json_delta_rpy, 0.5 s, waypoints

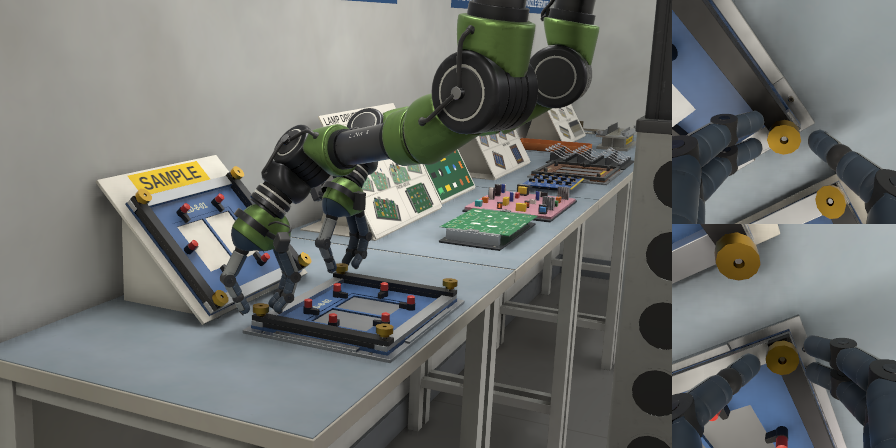R 460 -118 43, 0 -1 -100, -27 -96 1, 33, tips 0 -27 145, 12 23 147, -12 24 146. L 462 161 41, 0 -1 -100, 64 77 -1, 34, tips 0 27 145, 12 -24 147, -12 -24 147. Base. Camera -228 1308 468, 43 -88 -22, -89 -45 3

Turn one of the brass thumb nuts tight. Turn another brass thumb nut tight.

{"right": {"position": {"x": 0.3, "y": 0.3, "z": 0.7}, "rotation": {"roll": 0.2, "pitch": -0.1, "yaw": 74.3}, "grip": 0.25, "thumb": {"thumb_x": 0.0, "thumb_y": 1.5, "thumb_z": 0.0}, "index": {"index_x": 0.0, "index_y": -0.2, "index_z": 0.0}, "middle": {"middle_x": 0.0, "middle_y": -0.2, "middle_z": 0.0}}, "left": {"position": {"x": 0.1, "y": -0.2, "z": 0.8}, "rotation": {"roll": 0.7, "pitch": -0.2, "yaw": 74.2}, "grip": 0.26, "thumb": {"thumb_x": 0.0, "thumb_y": -1.7, "thumb_z": 0.0}, "index": {"index_x": 0.0, "index_y": -0.1, "index_z": 0.1}, "middle": {"middle_x": 0.0, "middle_y": -0.8, "middle_z": 0.0}}, "base": {"forward": 0.0, "left": 0.1, "turn_left": 0.0}}
